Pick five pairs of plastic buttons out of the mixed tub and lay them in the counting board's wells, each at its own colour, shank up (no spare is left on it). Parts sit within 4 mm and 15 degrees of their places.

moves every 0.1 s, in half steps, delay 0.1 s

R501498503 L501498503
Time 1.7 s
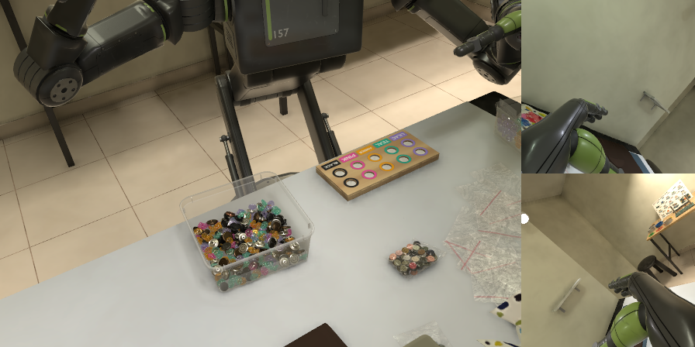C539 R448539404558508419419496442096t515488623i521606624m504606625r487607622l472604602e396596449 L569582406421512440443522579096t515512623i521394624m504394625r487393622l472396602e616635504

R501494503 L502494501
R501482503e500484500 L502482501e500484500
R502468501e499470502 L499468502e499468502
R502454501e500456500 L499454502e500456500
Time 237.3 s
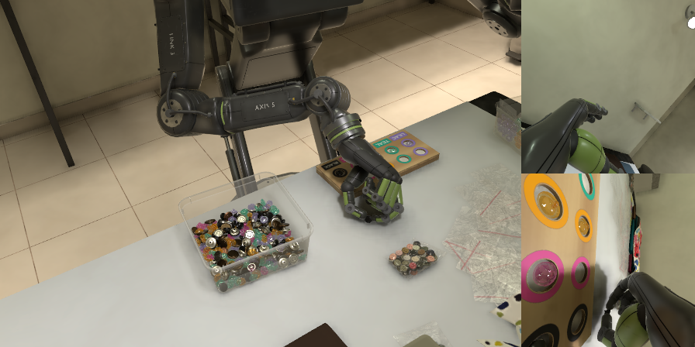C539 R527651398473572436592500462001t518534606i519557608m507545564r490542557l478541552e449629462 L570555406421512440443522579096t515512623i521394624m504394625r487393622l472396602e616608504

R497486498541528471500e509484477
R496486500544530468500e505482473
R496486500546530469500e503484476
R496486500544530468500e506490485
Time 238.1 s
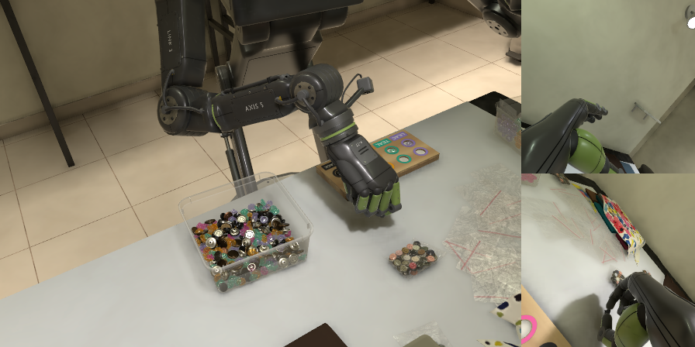C539 R528646400498600497567499426001t518534606i518557608m507543567r490541560l479541554e451624455 L570555406421512440443522579096t515512623i521394624m504394625r487393622l472396602e616608504

hold
hold
R497496510504494498500
R494496522510488494500
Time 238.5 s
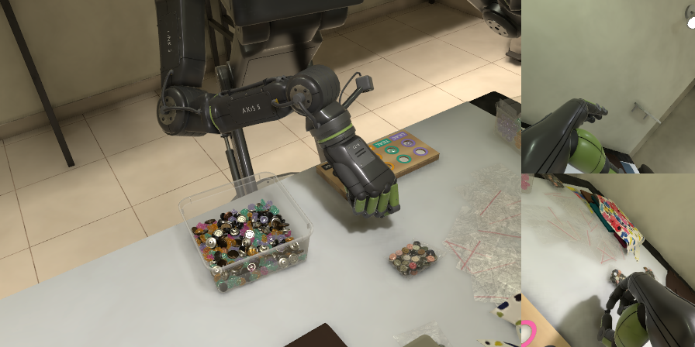C539 R528646400500600500566500425001t518534606i518557608m507543567r490541560l479541554e451624455 L570555406421512440443522579096t515512623i521394624m504394625r487393622l472396602e616608504

R490494536519478488500
R488494548526470483500
R488492556530464481500
R488494560533462480500
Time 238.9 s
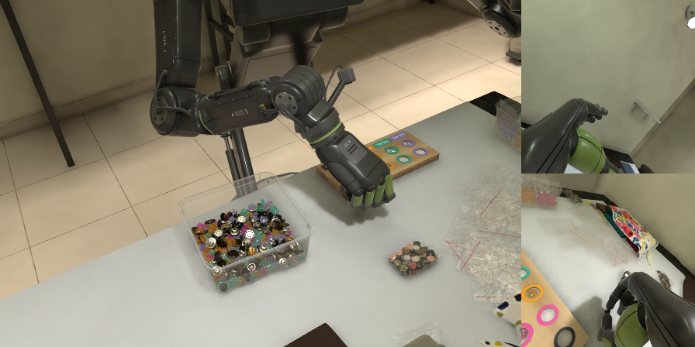C539 R527646408508599514577503436001t518534606i518557608m507543567r490541560l479541554e446624455 L570555406421512440443522579096t515512623i521394624m504394625r487393622l472396602e616608504

R492498558533462480500
R495502548530466481500
R498502536523474485500
R497502524515482490500
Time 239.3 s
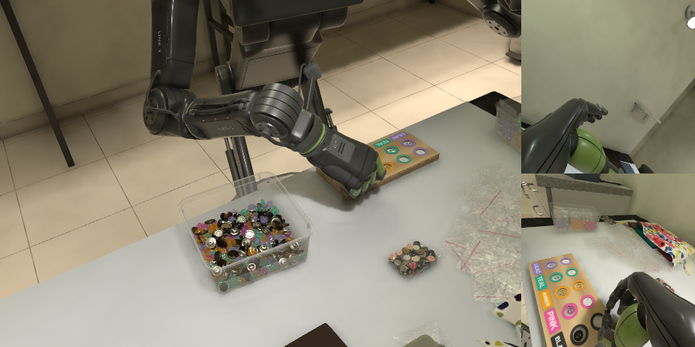C539 R525645420515591539592502460001t518534606i518557608m507543567r490541560l479541554e443625457 L570555406421512440443522579096t515512623i521394624m504394625r487393622l472396602e616608504

R497500512
hold
hold
hold
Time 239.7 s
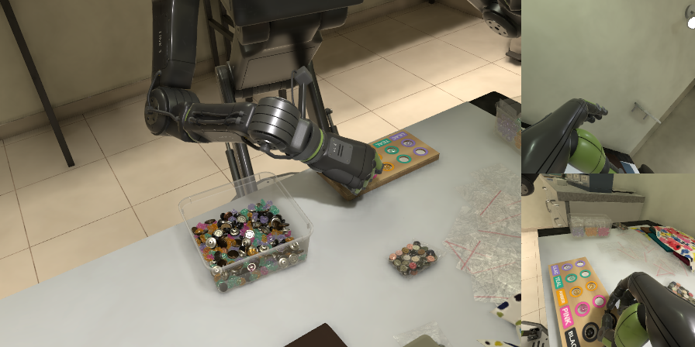C539 R525645424516587546594500467001t518534606i518557608m507543567r490541560l479541554e444625457 L570555406421512440443522579096t515512623i521394624m504394625r487393622l472396602e616608504

R497506501
R494512499
R494516499
R495514497
R497512498
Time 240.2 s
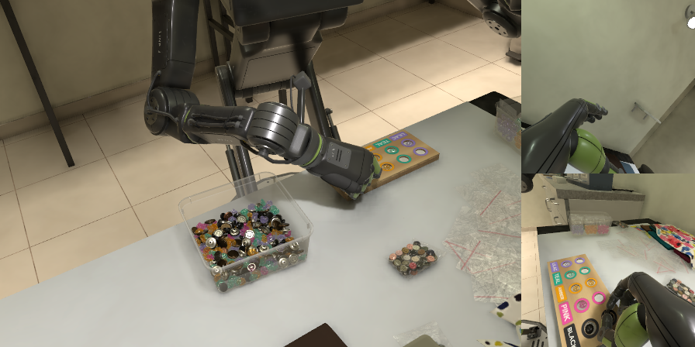C539 R525648423516587546594500467001t518534606i518557608m507543567r490541560l479541554e443626458 L570555406421512440443522579096t515512623i521394624m504394625r487393622l472396602e616608504

R498508499
R499502502
hold
hold
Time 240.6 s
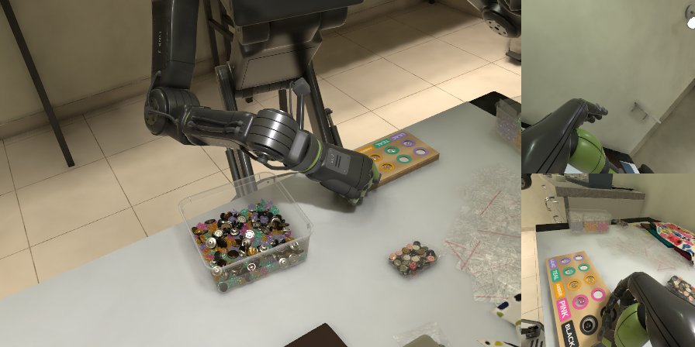C539 R524650423516588546594500467001t518534606i518557608m507543567r490541560l479541554e443626458 L570555406421512440443522579096t515512623i521394624m504394625r487393622l472396602e616608504

hold
Rt500501500
Rt500501500i500499500
Rt500499500i500501500
Rt500496501i500503500
Rt500494501i499506500
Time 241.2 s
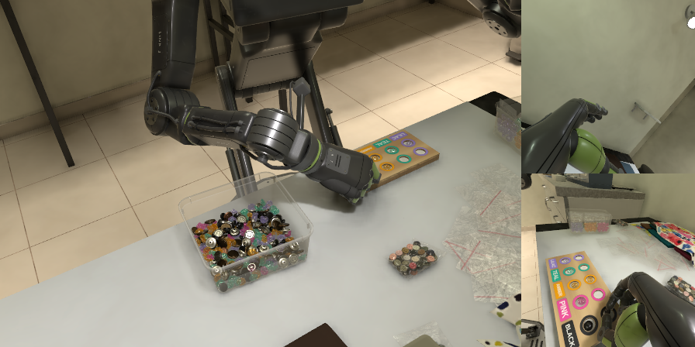C539 R524650423516588546594500467001t518534606i518557608m507543567r490541560l479541554e443626458 L570555406421512440443522579096t515512623i521394624m504394625r487393622l472396602e616608504

Rt500494500i499508500m500500503r500500502l500500502
Rt499495500m500500505r500500503
Rt499496500m500500505r500501503
Rr500500502l500500502
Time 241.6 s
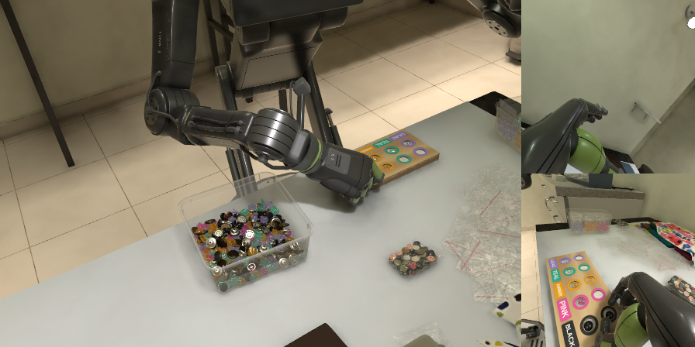C539 R524650423516588546594500467011t518528606i518565607m507543570r490541562l479541556e443626458 L570555406421512440443522579096t515512623i521394624m504394625r487393622l472396602e616608504

Rt500501500i500499500m500500502r500499503l500498503
Rt500504499i500496499m500500499r500499501l500499502
Rt500506499i501495498m500500497r500500497l500500498
Rr500500497l501501497
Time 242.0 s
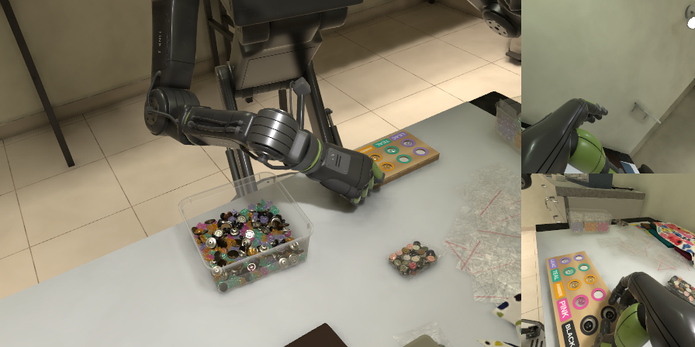C539 R524650423516588546594500467012t518527606i518565607m507543573r490541565l478539558e443626458 L570555406421512440443522579096t515512623i521394624m504394625r487393622l472396602e616608504

Rt500500501i500502501m500500502r500500502l500500501
R499494502t500498501m500500502r500500502l501499503
R499488502t500497502m500500503r500500502
R497482501497498501500t500498501r500500502l500500501
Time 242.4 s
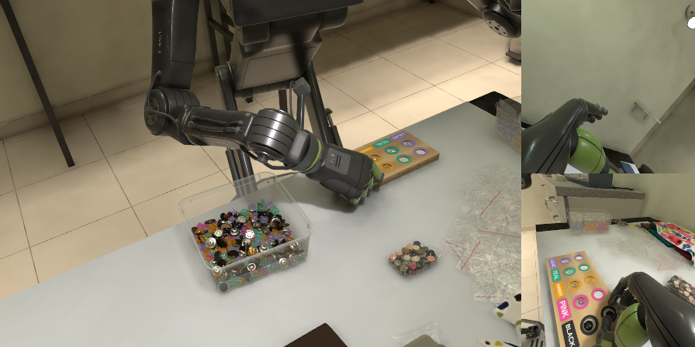C539 R524650423516588546594500467008t518530606i518563607m507543573r490541564l479539558e443626458 L570555406421512440443522579096t515512623i521394624m504394625r487393622l472396602e616608504

R496478502482490503500t500499500
R495478504464482506500r500499501
R492478505456478507500t500501500
R491476507458478508500
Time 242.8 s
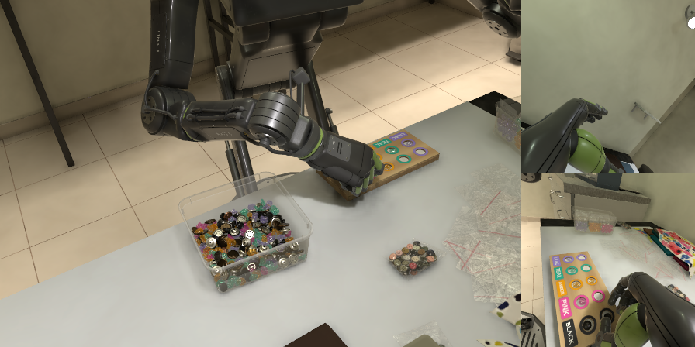C539 R524646423510593534597499474010t518529606i518564608m507543574r490541566l478539559e442625457 L570555406421512440443522579096t515512623i521394624m504394625r487393622l472396602e616608504

R491476507457478510500
R492478505458480508500
R495486504475488504500
hold
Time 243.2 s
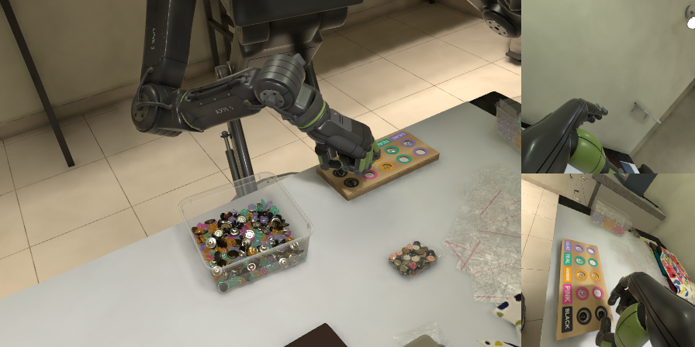C539 R522642422501600504600500490009t518530607i518564608m507543574r490540566l478539559e438622454 L570555406421512440443522579096t515512623i521394624m504394625r487393622l472396602e616608504

hold
R497498501500500500500
hold
Rt500497504i499505506m499500504
Rt500486514i500517516m499503521
